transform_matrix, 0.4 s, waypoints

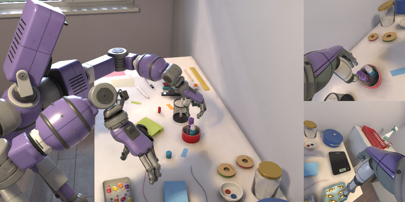R 604 13 313, 0 0 -100, 100 0 0, 96, tips 15 -12 123, 21 106 124, 4 106 125, -13 107 122. L 482 562 123, 1 0 -100, -86 -50 -1, 29, tips 16 -25 124, 24 -68 125, 6 -69 125, -10 -40 64. Camera 988 -462 913, -49 68 -54, 81 59 0
right matrix: -0.001 1.000 0.001 0.604 1.000 0.001 0.000 0.013 0.000 0.001 -1.000 0.313; gripper: 0.096; thumb: 0.015 -0.012 0.123; index: 0.021 0.106 0.124; middle: 0.004 0.106 0.125; ring: -0.013 0.107 0.122
left matrix: 0.502 -0.865 0.010 0.482 -0.865 -0.502 0.001 0.562 0.004 -0.009 -1.000 0.123; gripper: 0.029; thumb: 0.016 -0.025 0.124; index: 0.024 -0.068 0.125; middle: 0.006 -0.069 0.125; ring: -0.010 -0.040 0.064

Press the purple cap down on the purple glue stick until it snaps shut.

right matrix: -0.001 1.000 0.000 0.604 1.000 0.001 -0.001 0.014 -0.001 0.000 -1.000 0.313
left matrix: 0.502 -0.865 0.010 0.495 -0.865 -0.502 0.001 0.568 0.004 -0.009 -1.000 0.117; thumb: 0.015 -0.025 0.124; ring: -0.010 -0.041 0.065
